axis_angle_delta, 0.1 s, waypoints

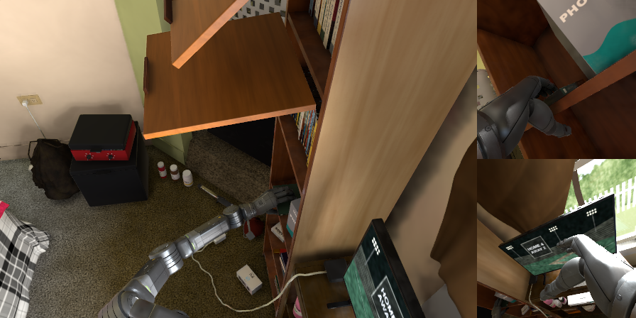R 393 -191 441, 60 66 -45, 75 -66 2, 96, tips 15 -12 123, 21 106 124, 4 106 125, -13 107 122, -28 104 102. L 775 424 -11, 86 -14 -50, -49 8 -87, 81, tips 15 3 124, 21 -93 126, 4 -94 125, -12 -97 121, -27 -98 106. Camera 225 -195 1253, 30 56 -77, 88 -48 -1

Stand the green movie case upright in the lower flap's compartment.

right position: 0.0 0.0 0.1; rotation: 0.35 -0.62 0.70 0.2
left position: 1.3 -0.5 -1.6; rotation: 0.48 0.82 0.30 0.4; gripper: 8.4; thumb: 0.0 0.0 0.0; index: 0.0 -0.2 0.0; middle: 0.0 -0.3 0.0; ring: 0.0 0.0 0.0; little: 0.0 0.0 0.0
